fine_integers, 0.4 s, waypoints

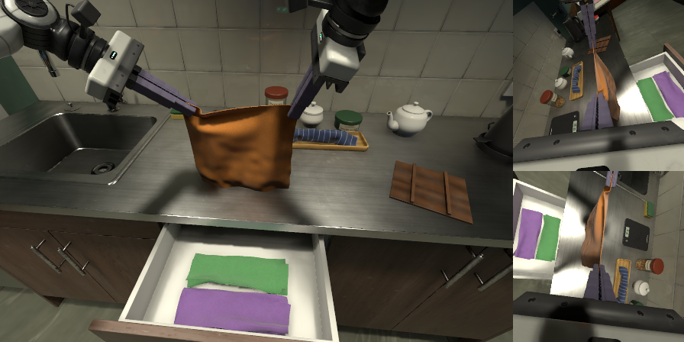R 600 -32 1151, 35 29 -89, 93 0 37, 2. L 602 191 1147, 25 -74 -63, -93 -1 -36, 2. Base. Head 5 40. Camera 155 7 1360, 76 7 -64, 9 -100 0
60034,-3223,115110,20605,21789,7116,204,60231,19113,114653,16699,-19587,11466,205,0,0,0,886,6983

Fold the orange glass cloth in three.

56197,-3203,113311,21278,22181,6426,385,56262,19131,112794,16827,-19130,10589,398,-2,-1,0,870,6983
